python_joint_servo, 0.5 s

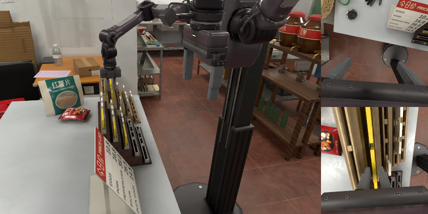R joints 88 58 -112 86 -66 0 34, 487 -366 210, 0 0 -100, -99 11 0, 19. L joints -3 138 0 101 -75 46 109, 405 452 547, 0 0 -100, 0 -100 0, 110. Torso joints 936. Base. Camera 664 895 743, -31 -83 -46, -94 34 3
right.servo_j([1.536, 1.020, -1.955, 1.506, -1.153, 0.009, 0.601])
right.gripper.move(0.019)
left.servo_j([-0.048, 2.410, 0.008, 1.759, -1.304, 0.807, 1.899])
left.gripper.move(0.110)
torso.move(0.936)
base.move(0.000, 0.000, 0.000)

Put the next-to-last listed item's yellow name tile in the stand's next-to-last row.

right.servo_j([1.508, 1.006, -1.959, 1.484, -1.124, 0.004, 0.594])
